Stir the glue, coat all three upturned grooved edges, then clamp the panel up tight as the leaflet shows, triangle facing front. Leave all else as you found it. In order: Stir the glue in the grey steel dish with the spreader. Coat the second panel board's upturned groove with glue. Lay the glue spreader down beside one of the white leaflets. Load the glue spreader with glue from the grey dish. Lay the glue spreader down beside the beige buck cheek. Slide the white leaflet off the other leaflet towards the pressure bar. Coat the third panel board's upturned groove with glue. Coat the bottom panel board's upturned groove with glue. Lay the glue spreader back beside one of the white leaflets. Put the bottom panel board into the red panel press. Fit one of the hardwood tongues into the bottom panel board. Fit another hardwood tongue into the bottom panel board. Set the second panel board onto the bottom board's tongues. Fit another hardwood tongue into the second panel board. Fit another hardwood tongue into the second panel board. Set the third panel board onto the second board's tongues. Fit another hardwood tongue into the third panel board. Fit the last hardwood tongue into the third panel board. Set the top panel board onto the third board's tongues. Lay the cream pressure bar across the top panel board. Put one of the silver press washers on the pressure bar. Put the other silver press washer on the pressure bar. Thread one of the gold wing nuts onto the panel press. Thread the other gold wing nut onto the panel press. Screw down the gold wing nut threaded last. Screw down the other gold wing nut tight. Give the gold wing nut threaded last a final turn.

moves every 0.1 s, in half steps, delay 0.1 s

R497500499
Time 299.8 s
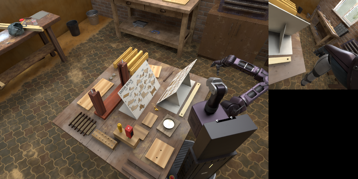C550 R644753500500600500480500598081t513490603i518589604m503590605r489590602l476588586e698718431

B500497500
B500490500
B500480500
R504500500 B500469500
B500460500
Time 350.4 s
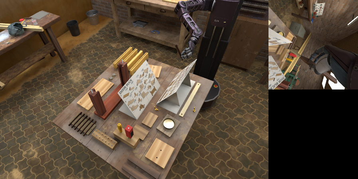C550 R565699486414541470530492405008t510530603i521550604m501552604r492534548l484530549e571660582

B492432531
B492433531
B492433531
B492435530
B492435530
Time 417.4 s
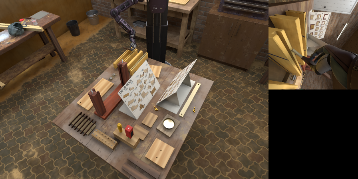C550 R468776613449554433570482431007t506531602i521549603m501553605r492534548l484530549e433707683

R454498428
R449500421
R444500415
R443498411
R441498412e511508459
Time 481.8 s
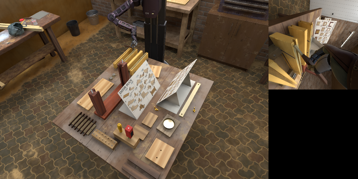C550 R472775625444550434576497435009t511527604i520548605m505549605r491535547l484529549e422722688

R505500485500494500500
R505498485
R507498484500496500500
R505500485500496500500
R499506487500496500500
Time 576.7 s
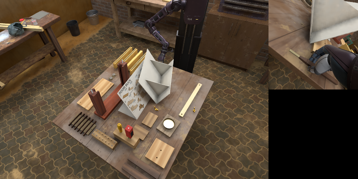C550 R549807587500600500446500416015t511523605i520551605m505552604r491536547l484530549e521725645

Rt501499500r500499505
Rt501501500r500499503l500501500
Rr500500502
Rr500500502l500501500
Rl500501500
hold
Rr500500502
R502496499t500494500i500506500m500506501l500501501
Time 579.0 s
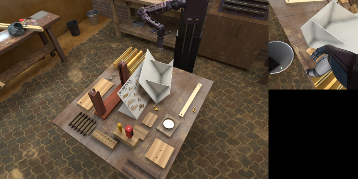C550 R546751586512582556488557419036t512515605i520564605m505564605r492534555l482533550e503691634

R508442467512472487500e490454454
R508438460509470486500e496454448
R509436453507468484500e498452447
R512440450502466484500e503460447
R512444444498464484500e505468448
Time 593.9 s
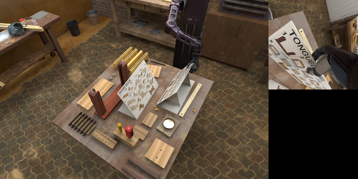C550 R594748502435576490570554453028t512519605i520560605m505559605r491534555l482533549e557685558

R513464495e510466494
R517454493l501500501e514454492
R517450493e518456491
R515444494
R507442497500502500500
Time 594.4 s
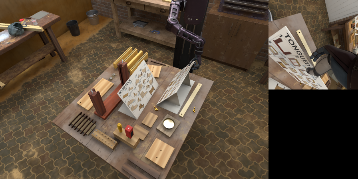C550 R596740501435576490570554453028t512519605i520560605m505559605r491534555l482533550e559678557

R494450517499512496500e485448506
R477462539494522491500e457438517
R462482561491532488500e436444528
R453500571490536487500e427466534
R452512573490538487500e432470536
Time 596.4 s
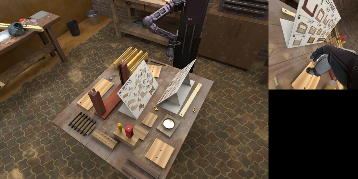C550 R559772561480597512492510401028t512519605i520560605m505559605r491534556l482533550e512694597

R467578578485538484500
R468576582485536484500e493546585
R471572583485536484500
R476566581487534484500
R487542553492522490500
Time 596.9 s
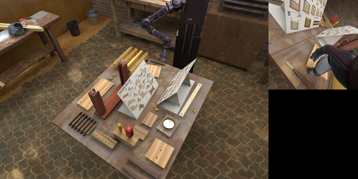C550 R551791581495600504461502408028t512519605i520560605m505559605r491534556l482533550e510707617

hold
hold
R501500497500500500500
hold
hold
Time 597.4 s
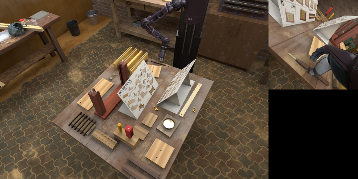C550 R549797588500600500452500412028t512519605i520560605m505559605r491534556l482533550e510710622

R501516497
R502532495
R503538497
R502532499
R500528500
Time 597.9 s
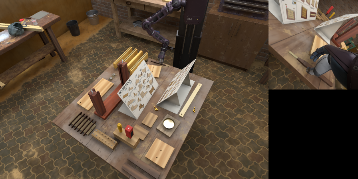C550 R549802587500600500452500412028t512519605i520560605m505559605r491534556l482533550e512713620

R502524499
R503516501
hold
R502500499500502500500
hold
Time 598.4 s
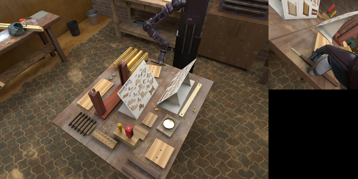C550 R549807587500600500452500412028t512519605i520560605m505559605r491534556l482533550e514716620

hold
Rt500510500i500489500m500490500
Rt501511498i500495499m500496499r500500499l500500499
Rt500504500i500497500m500497500r500499500l500500501
Rt500504500i500496500m500496500l500500501
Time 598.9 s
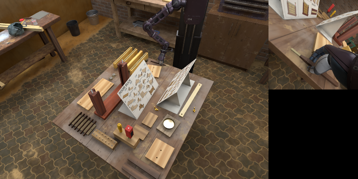C550 R549807587500600500452500413015t513526604i520553605m505554605r491534555l482533550e514716620

Rt500501501i500497501m500497501
Rt500503500i500495500m500496500
Rt501512496i499494498m500495498r500501499l500500499
Rt503527488i498488495m499489494r500500498l500500498
Rt504531484i497486494m499487493r500500497l501500498
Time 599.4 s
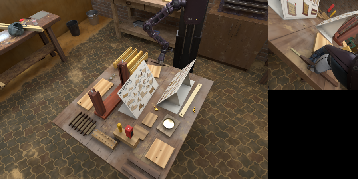C550 R549807587500600500452500413011t513528605i520551606m505551605r491533555l482533550e514716620

Rt503526487i498487494m499488494l501500498
Rt503526487i498485494m500487494r500500498l501500498
Rt503525488i498485494r500500498
Rt503524489i497486495r500500498l500500498
Rt503523490i497487496m498488495r500500498l500500498
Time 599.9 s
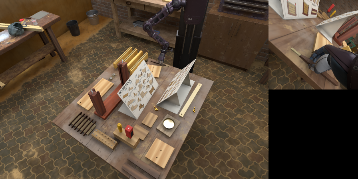C550 R549807587500600500452500413008t513530604i520551605m506551605r492533552l483533547e514716620

Rt503522491i498488496m498489495r500500498
Rt502520492i498489496m499490495r500500498l500501498
R501500497t502518493i499490496m500491496r500501498
Rt502516494i499491497m500492497l500501498
Rt502515494i499492497m499493497r500501499
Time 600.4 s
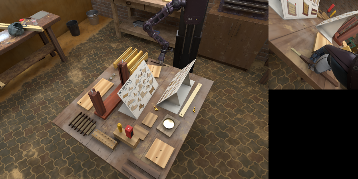C550 R549807587500600500452500413009t513529604i520551605m506551605r492534549l482534544e514716620

Rr500501499l500501499
Rt502515495
Rt502516494l502498504
hold
Rl502497503
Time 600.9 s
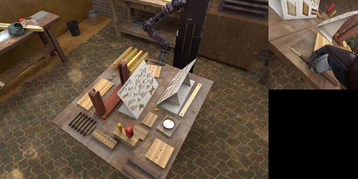C550 R549807587500600500452500413009t513529604i520551605m505551605r492535548l482534544e514716620

Rl502497503
hold
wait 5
R502480499
R502458499
R498442494
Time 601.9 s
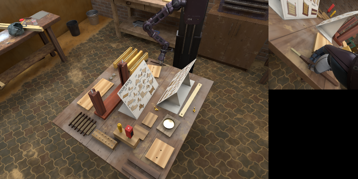C550 R549805587500600500452500413009t513529604i520551605m505551605r492535548l484530549e512714621

R493438488
R483430473
R475426458
R480448467e482458503
hold
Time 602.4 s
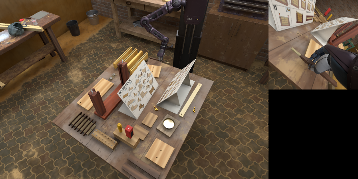C550 R546790582500600500451500413009t513529604i520551605m505551605r492535548l484530549e508704624

R501498497
hold
hold
B500502499
B501506497
B502512495
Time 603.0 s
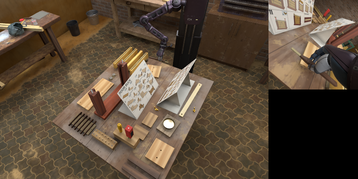C550 R545787580500600500451500413009t513529604i520551605m505551605r492535548l484530549e507702623

B503519492
B504527489
B505533486
B506539483
B507544480
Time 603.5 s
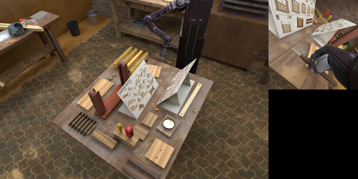C550 R553787578500600500449500414009t513529604i520551605m505551605r492535548l484530549e517702622

B507549478
B508554476
B509558475
B510563473
B511566471
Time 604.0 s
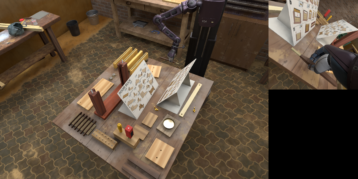C550 R576787573500600500441500419009t513529604i520551605m505551605r492535548l484530549e547702619

B512568470
B512571469
B512573468
B512573468
B512573468
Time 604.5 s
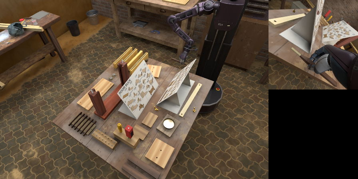C550 R600787563500600500433500426009t513529604i520551605m505551605r492535548l484530549e573702614

B512573468
B512571469
B512571469
B511569470
B510565471
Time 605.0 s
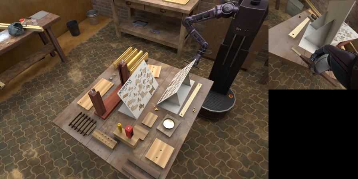C550 R627787550500600500425500434009t513529604i520551605m505551605r492535548l484530549e606702603

B510561473
B510559474
B509554477
B508550478
B507544481
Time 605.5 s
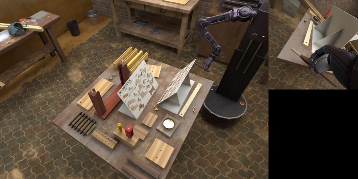C550 R648787536500600500418500442009t513529604i520551605m505551605r492535548l484530549e632702591

B506538483
B505532486
B503525489
B502519492
B502512494
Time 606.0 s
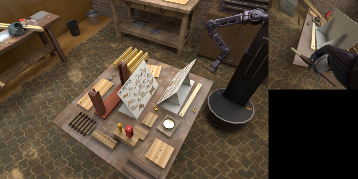C550 R660787526500600500415500447009t513529604i520551605m505551605r492535548l484530549e649702582

B501506497
hold
hold
hold
hold
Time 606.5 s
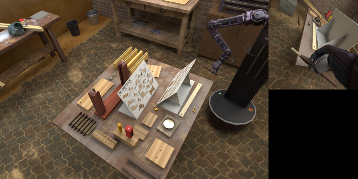C550 R661787525500600500415500448009t513529604i520551605m505551605r492535548l484530549e650702581

hold
hold
hold
hold
B503502499
B509505496
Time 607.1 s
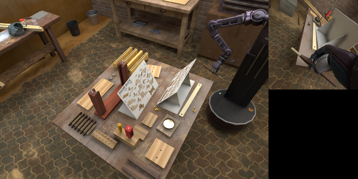C550 R662787525500600500415500448009t513529604i520551605m505551605r492535548l484530549e650702581

B517509492
B525514488
B532518485
B539521481
B544524479
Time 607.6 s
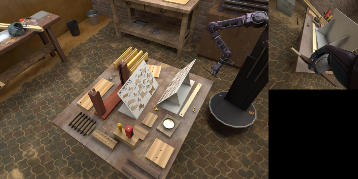C550 R658787516500600500413500451009t513529604i520551605m505551605r492535548l484530549e648702570

B550527476
B554529474
B558531472
B561533471
B562533471
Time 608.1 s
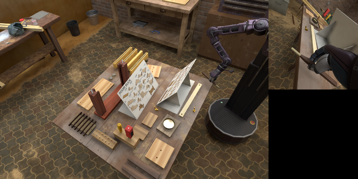C550 R648787497500600500409500459009t513529604i520551605m505551605r492535548l484530549e643702554

B564534470
B563534470
B561533471
B560532472
B556529473
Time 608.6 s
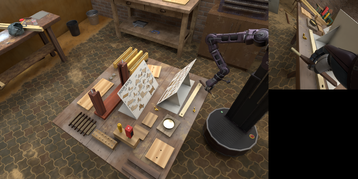C550 R631787471500600500405500470009t513529604i520551605m505551605r492535548l484530549e633702526

B551527475
B547525478
B540522481
B534519484
B527515487
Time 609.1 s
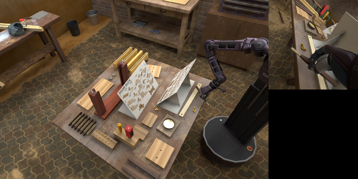C550 R618787454500600500402500478009t513529604i520551605m505551605r492535548l484530549e625702510

B520511490
B512507494
hold
hold
R501498493 B500500500
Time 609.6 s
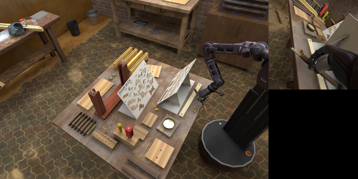C550 R614787450500600500402500481009t513529604i520551605m505551605r492535548l484530549e622702507

R485498457507492501500
R464498415513484501500
R452498390516478502500
R449494389518478501500e446514403
R449488393519478503500e448504398
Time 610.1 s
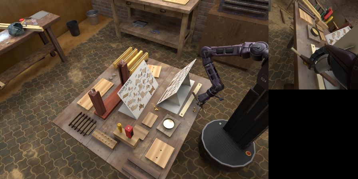C550 R608787437499600507404501472009t513529604i520551605m505551605r492535548l484530549e616706496

R445482401519480505500e455496399
R437478407523480508500e461490403
R428472412526482511500e466482404
R419468427527482513500e473476412
R412464441528484517500e479472422
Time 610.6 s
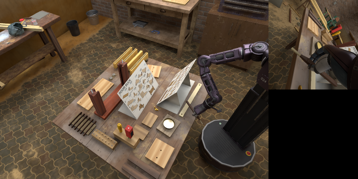C550 R593783413491597524410503456009t513529604i520551605m505551605r492535548l484530549e605705470

R403464462531486518500e485472435
R399468480532486520500e489474446
R395472497530486522500e493478460
R396478509529486525500e496486469
R395486523528486526500e499494477
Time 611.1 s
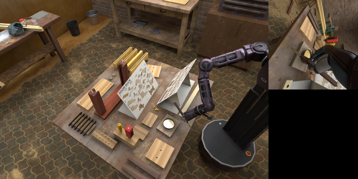C550 R567775405473585546416503446009t513529604i520551605m505551605r492535548l484530549e601698455

R399494532525486524500e501502482
R397500539526484526500
R406502540525484524500
R442502528515490516500
R479502513
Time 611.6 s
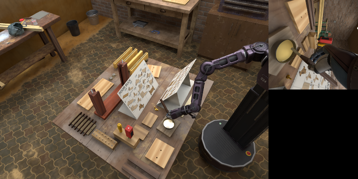C550 R538772414450563559424500435009t513529604i520551605m505551605r492535548l484530549e602700449

R501500502501498502500
hold
hold
R504520499501500502500
R503540497501500504500
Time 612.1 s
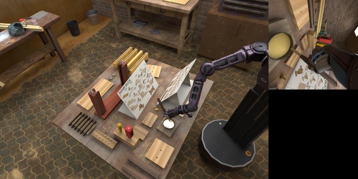C550 R537773414448561559424499435009t513529604i520551605m505551605r492535548l484530549e602701449

R502550495504500505500
R502546495504500505500
R504538499
R504526500
R509514501
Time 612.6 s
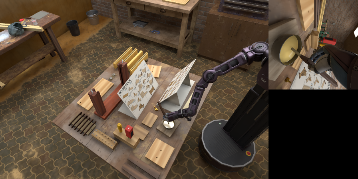C550 R537783414447559561424499435009t513529604i520551605m505551605r492535548l484530549e608710442

R516506502
R512500513
R501498523e491490516
R485498517
R474496500
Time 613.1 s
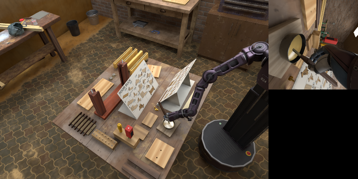C550 R538785417446559561424498434009t513529604i520551605m505551605r492535548l484530549e607711444

R477498481
R488498470
R504498466
R519498471
R531498485e496500512
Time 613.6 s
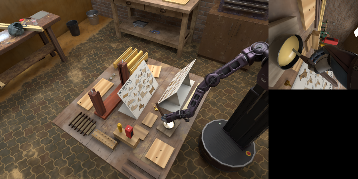C550 R534785413446559561424499435009t513529604i520551605m505551605r492535548l484530549e611714437

R534498499
R521498515
R507498523
R499498520
hold
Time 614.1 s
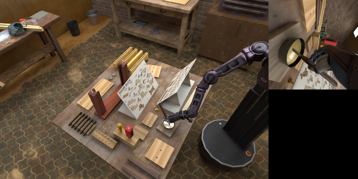C550 R539785413446559561424498435009t513529604i520551605m505551605r492535548l484530549e609712442

hold
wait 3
R504498499
hold
R504496500
hold
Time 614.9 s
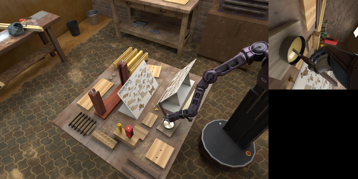C550 R539785414446559561424499435009t513529604i520551605m505551605r492535548l484530549e608712444

hold
hold
R502476499
R502452499
R503438501
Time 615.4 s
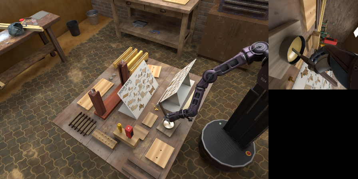C550 R539782414446559561424498435009t513529604i520551605m505551605r492535548l484530549e606709446

R507436501
R521426504500498496500e474436547
R537412511499496492500e472424559
R550402517499496487500e478418569
R558398520499496487500e487422570
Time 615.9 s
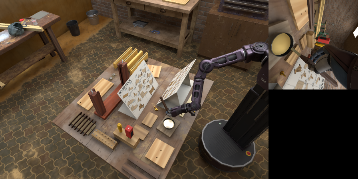C550 R544764416447561559426501433009t513529604i520551605m505551605r492535548l484530549e600693459

R559396519499496487500
R559396517499496487500
R557396518498496486500e505430556
R557396518498496486500
R559394519499496487500e514396535
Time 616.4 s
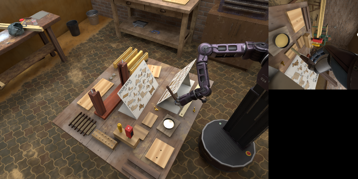C550 R557741420451567556429507430009t513529604i520551605m505551605r492535548l484530549e600679472

R559396519499496487500e520382524
R558396520499498487500e529386529
R554402517498498486500e534412536
R537436511e524446523
hold
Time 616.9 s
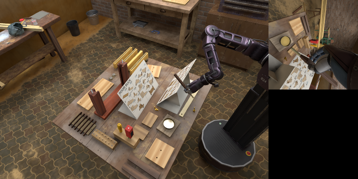C550 R571716425456573553433513427009t513529604i520551605m505551605r492535548l484530549e605654482

hold
hold
R501498497502500499500
hold
hold
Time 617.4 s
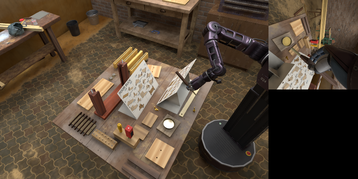C550 R572713426458573553433515427009t513529604i520551605m505551605r492535548l484530549e607651482

B498499501
B493496503
B486492507
B478487511
B470483515
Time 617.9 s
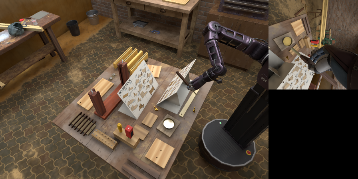C550 R574713427457573553434515426009t513529604i520551605m505551605r492535548l484530549e608651484

B464479518
B458476521
B453472524
B448469527
B444467528
